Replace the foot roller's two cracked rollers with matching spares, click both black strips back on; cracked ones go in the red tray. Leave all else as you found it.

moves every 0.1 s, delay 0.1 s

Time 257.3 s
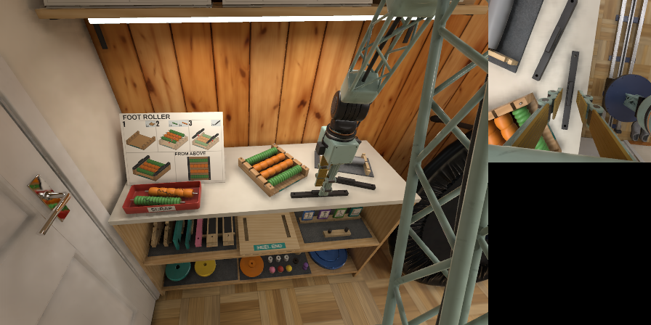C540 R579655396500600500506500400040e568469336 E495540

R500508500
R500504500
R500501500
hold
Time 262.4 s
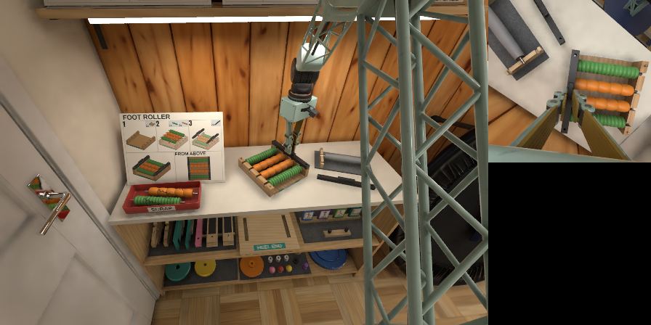C540 R555645447500600500417500444013e554484356 E495540

R500508500
R500509500500500500500
hold
R500508500
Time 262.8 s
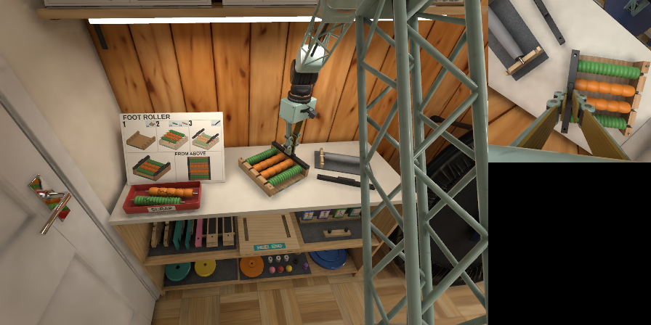C540 R555645447500600500417500444013e554485357 E495540

R500505500
R500503500
R500500500
R500499500
R500498500
R500497500
hold
hold
R500500500
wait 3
R500500500500500500527
hold
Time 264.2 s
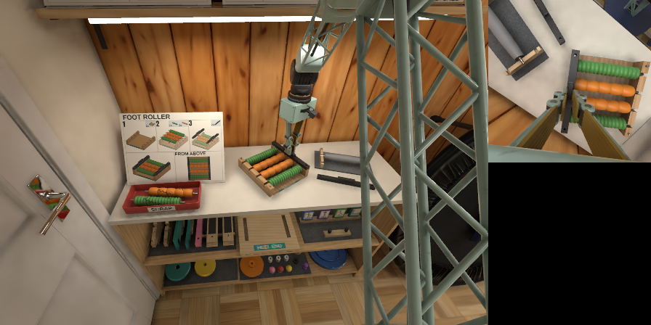C540 R555645446500600500417500444013e554484357 E495540

hold
hold
hold
hold
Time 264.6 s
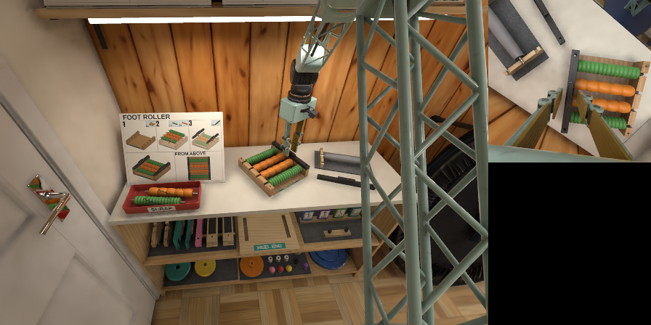C540 R555645447500600500417500444040e554484357 E495540

R500499500
R500496500
R502491499500499500500
R504486496500498500500
R509482491500496500500
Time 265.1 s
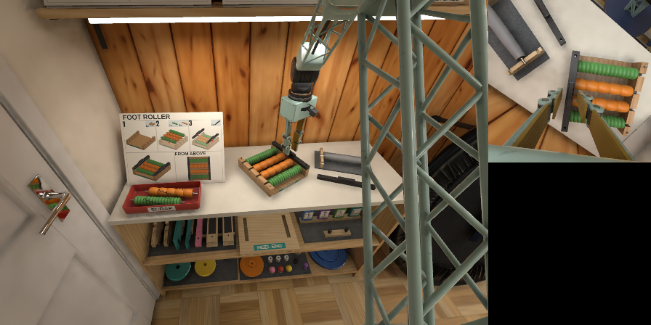C540 R555642446500600500418500443040e554483354 E495540

R516479484500494500500
R524480478500491500500
R531486472499488500500
R536494468499486500500
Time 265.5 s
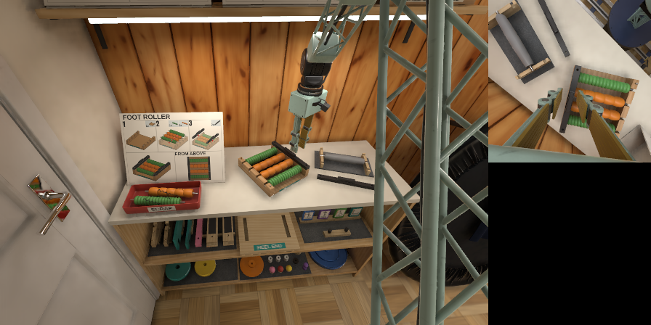C540 R565634437500600501426501433040e559475345 E495540

R540500467499485500500
R543501468499485500500
R544503471498485499500
R546508474498485499500
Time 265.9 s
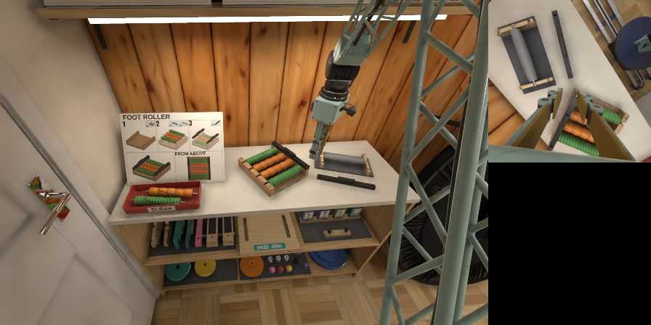C540 R582635424499600501442500418040e568470338 E495540

R547515477499485499500
R548523480499486499500
R546528485499486498500
R541529489499488498500
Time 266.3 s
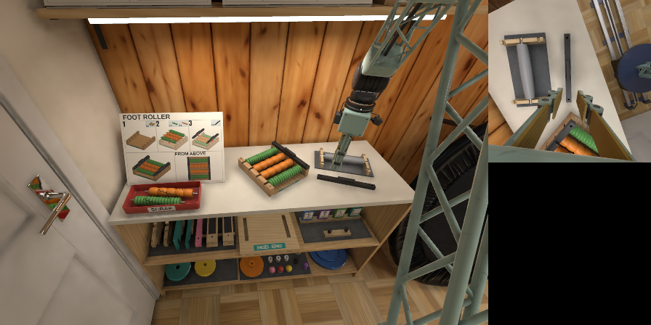C540 R601643416498600501461500408040e580472338 E495540

R532527494499491498500
R523520498500494498500
R512512500500497498500
R505505500500499498500
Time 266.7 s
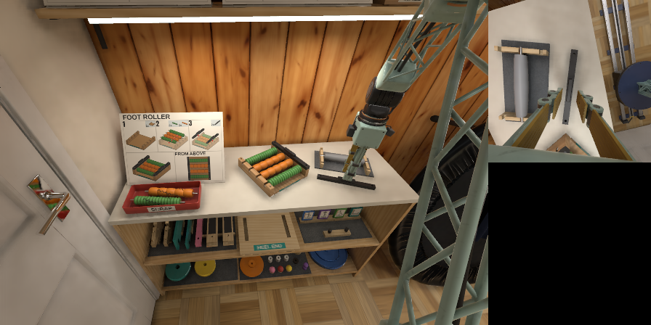C540 R612652414498600500471499404040e587477342 E495540

hold
R501501500
hold
hold
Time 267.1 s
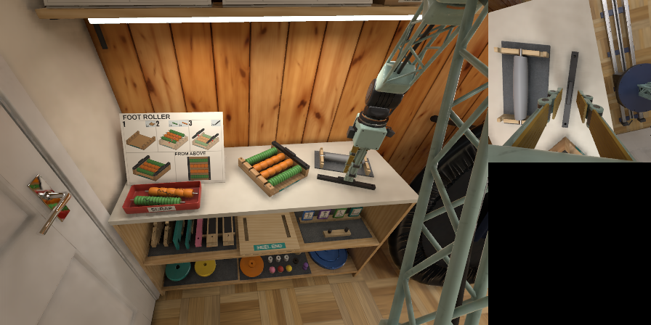C540 R612652414500600500471500404040e587477342 E495540

R500501500
R500502500
R500506500500499500500
R500509500
R500512500
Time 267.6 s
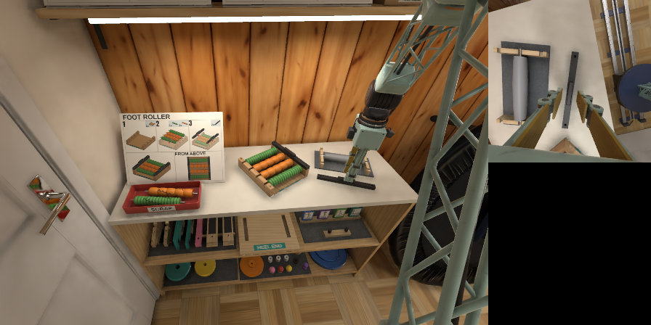C540 R612654414500600500471500404040e587478344 E495540

R500511500
R500508500
R500504500
hold
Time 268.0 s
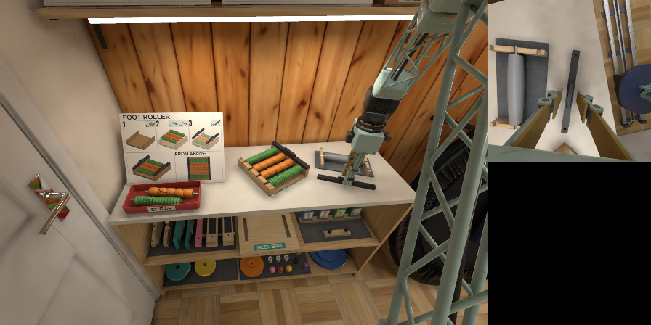C540 R612658414500600500472500404040e588480346 E495540

hold
hold
R500500500500500500460
hold
hold
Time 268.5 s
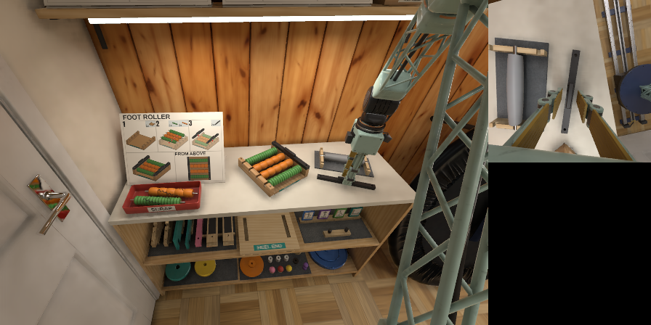C540 R612658414500600500472500404033e588480346 E495540

hold
hold
hold
R500499500
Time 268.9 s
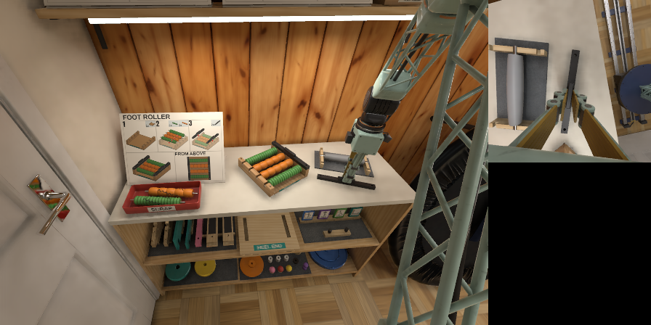C540 R612658414500600500472500404013e588480346 E495540

R500497500
R499491499
R498482499500501500500
R494473497500502500500
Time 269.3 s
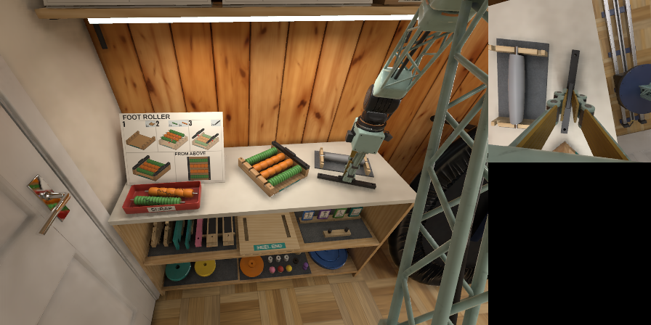C540 R612654414500600500471500404013e587478343 E495540

R487467494500503500500
R476465491500505500500
R465465490499507500500
R456471491499509501500
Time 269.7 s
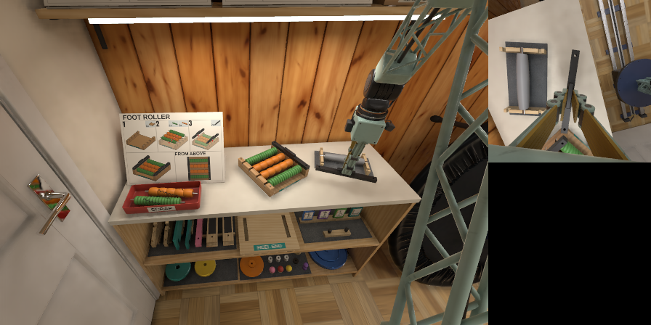C540 R603640410501600501464502407013e579469333 E495540

R450478493498510501500
R447488497499510502500
R446495500499510502500
R446499502499510502500
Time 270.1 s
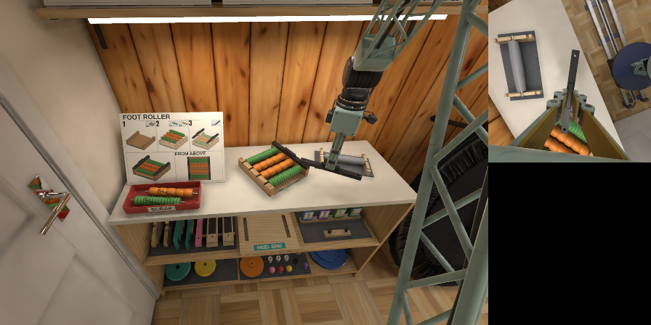C540 R581634409502600501451502413013e566464328 E495540

R446501505499511502500
R446501507499511502500
R446501508500511502500
R445503509500511502500
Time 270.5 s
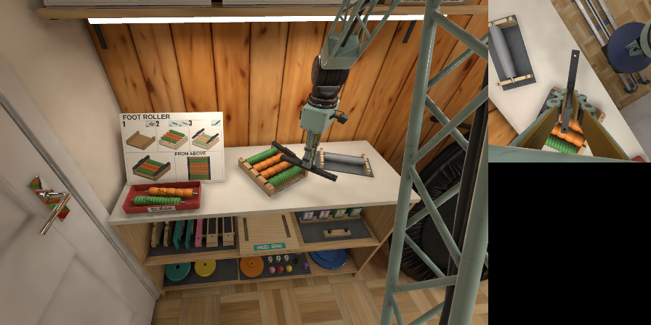C540 R559634411502600500437501422013e555464329 E495540

R445505510500510502500
R446508512500510502500
R447510512501511502500
R449511512501511503500
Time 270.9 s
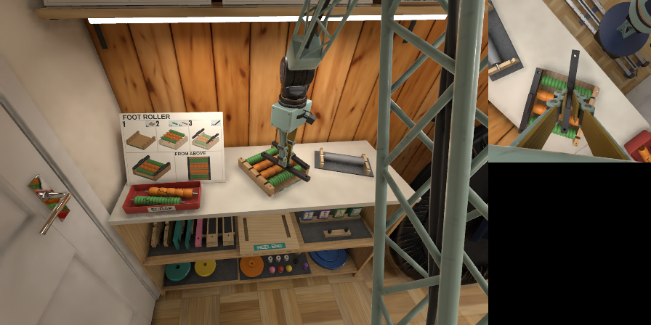C540 R537636415502600499426501433013e544467334 E495540

R451511512501510503500
R458510511500508502500
R467509508500506502500
R478507506501504502500
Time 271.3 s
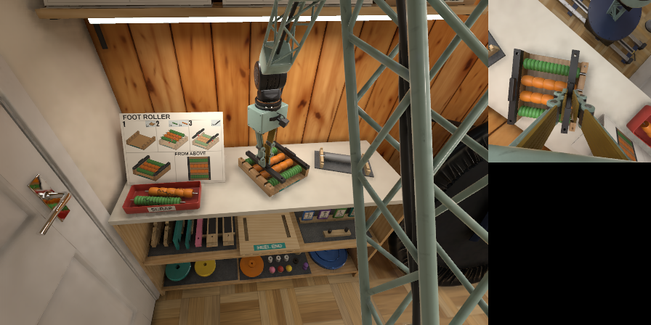C540 R520640420501600499418501442013e535472339 E495540

R489504503501502502500
R496502502
hold
hold
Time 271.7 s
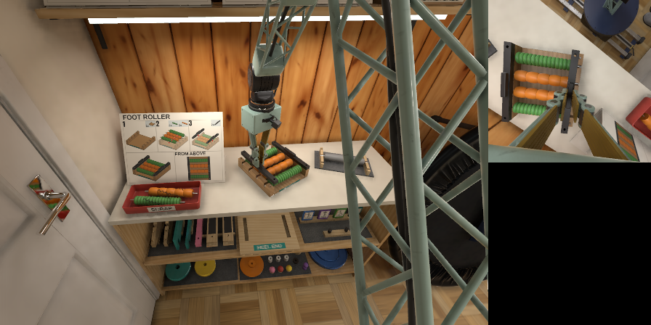C540 R517641421500600500417500444013e534472340 E495540

hold
R498501499
R496501498
R494501497
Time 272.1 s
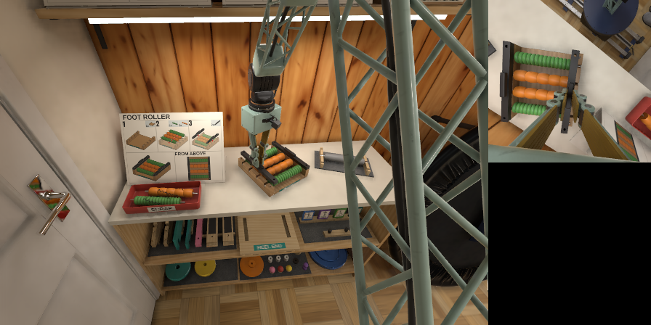C540 R516642420500600500417500444013e533472340 E495540

R494501496
R494502496
R496503497
R498503498
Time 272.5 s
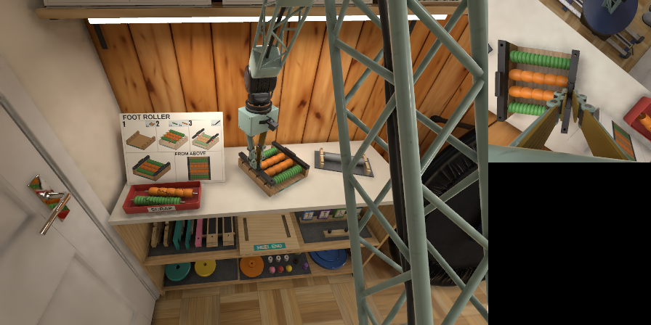C540 R514642419500600500417500444013e532472339 E495540

R499504499
R500505500
R500507500
R500508500
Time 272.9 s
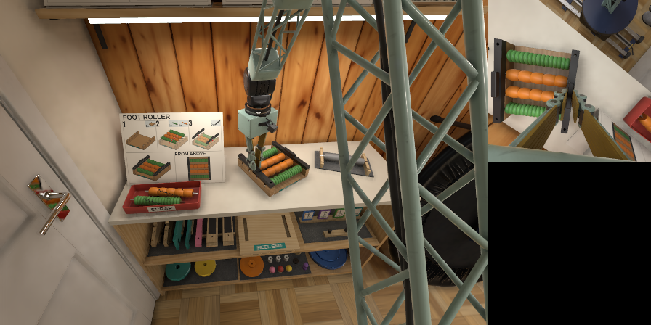C540 R513645418500600500417500444013e531473341 E495540

R500508500
R500508501
R500509501
R500510501
R500509501
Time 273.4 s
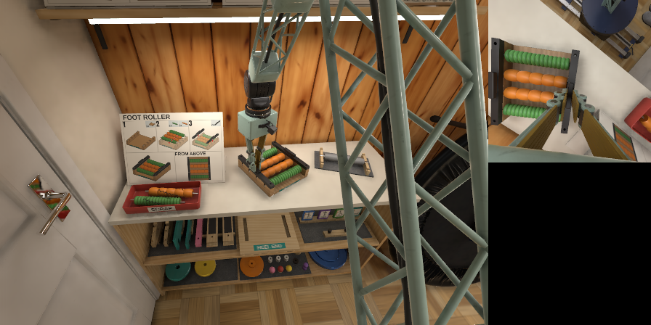C540 R513646419499600500417499444013e531474342 E495540

R500507501
R500504501
R500502501
R500499501
R500498501
hold
hold
R500500500500500500500
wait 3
R500500500500500500527
hold
hold
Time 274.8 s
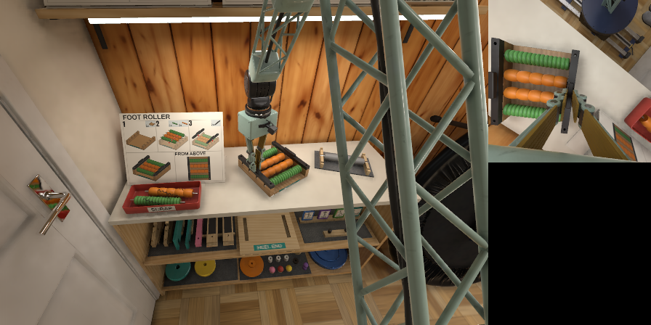C540 R513646418499600500417499444013e531474341 E495540

hold
hold
hold
R500499500
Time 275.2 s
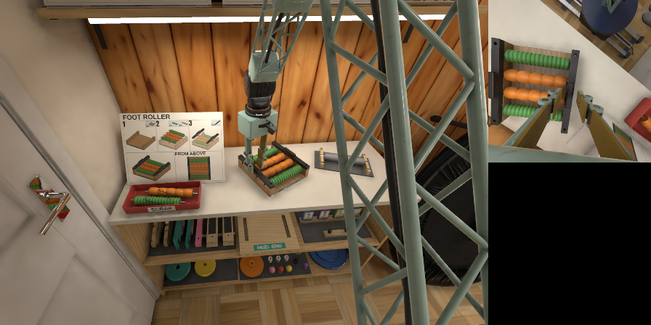C540 R513646418499600500417499444040e531474341 E495540

R500497500
R500492500
R501485498
R503478493
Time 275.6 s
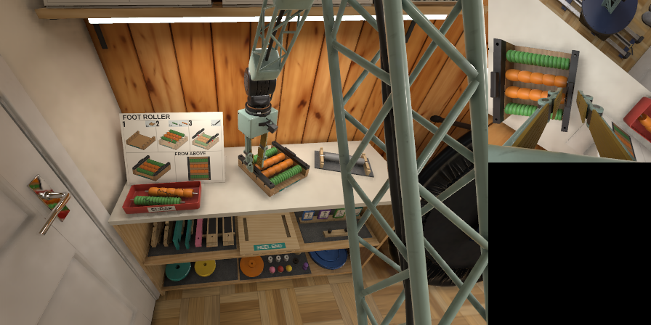C540 R513642418499600500417499444040e532472339 E495540

R506472486
R508468478
R512466468
R514470461
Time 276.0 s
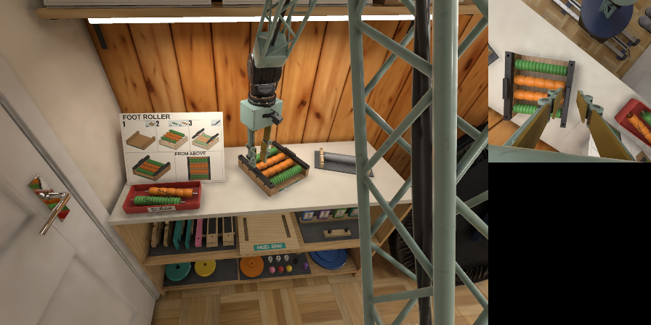C540 R517629409499600501417500444040e536463325 E495540

R517477457
R517485456499500499500
R516492457
R513497462
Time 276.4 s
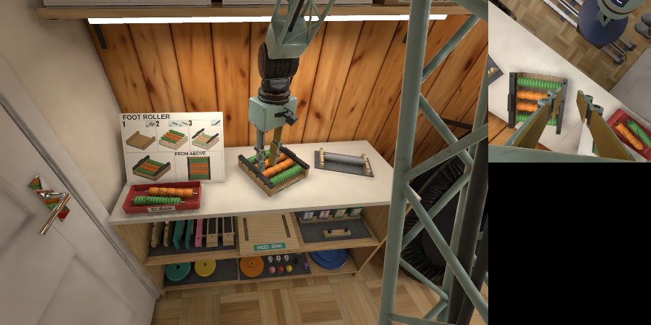C540 R524622392499600502417501444040e541454308 E495540

R511500472
R507500481
R504501489
R502501495
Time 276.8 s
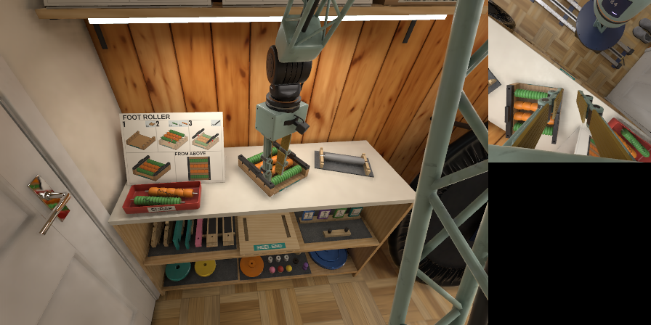C540 R527622383500600502417500444040e543452301 E495540

hold
hold
hold
hold
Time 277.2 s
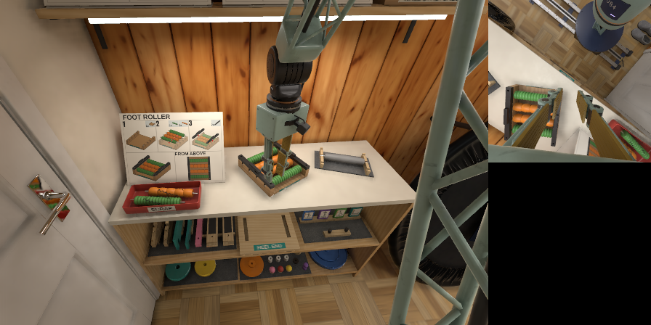C540 R527622382500600500417500444040e543452302 E495540

hold
hold
hold
hold
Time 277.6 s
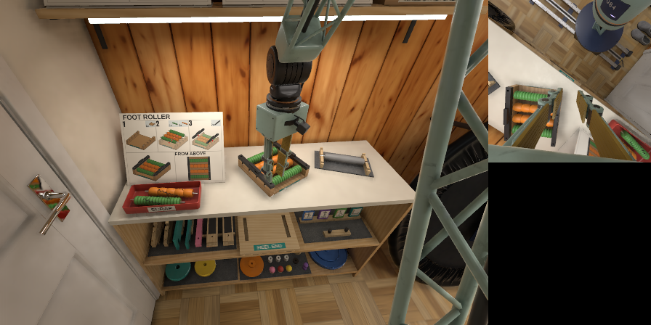C540 R527622382500600500417500444040e542452302 E495540

hold
hold
hold
hold
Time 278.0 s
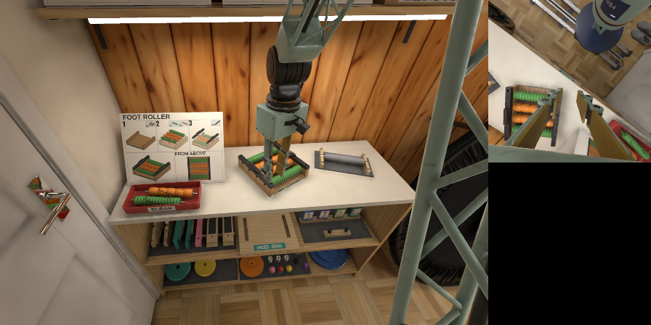C540 R527622382500600500417500444040e542452302 E495540

done
